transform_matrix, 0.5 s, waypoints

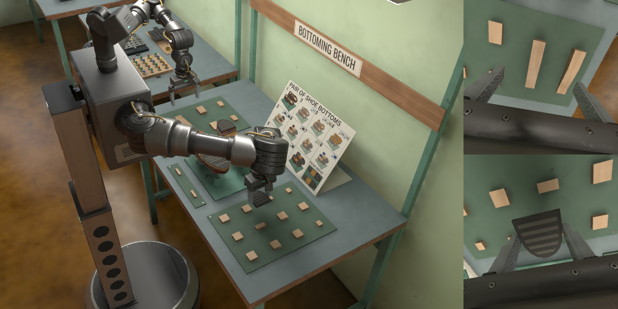R 447 -326 95, 1 0 -100, -100 -5 -1, 65. L 401 268 191, 0 0 -100, -100 -4 0, 108. Base. Camera -173 -1308 1315, 34 67 -66, 89 -46 0
right matrix: 0.046 -0.999 0.009 0.447 -0.999 -0.046 0.005 -0.326 -0.005 -0.009 -1.000 0.095; gripper: 0.065
left matrix: 0.045 -0.999 -0.001 0.401 -0.999 -0.045 0.002 0.268 -0.002 0.000 -1.000 0.191; gripper: 0.108
base: 0.000 0.000 0.000

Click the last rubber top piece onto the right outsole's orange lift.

right matrix: 0.047 -0.999 0.006 0.442 -0.999 -0.047 0.005 -0.170 -0.005 -0.006 -1.000 0.181; gripper: 0.060
left matrix: 0.045 -0.999 -0.001 0.401 -0.999 -0.045 0.002 0.268 -0.002 0.001 -1.000 0.191
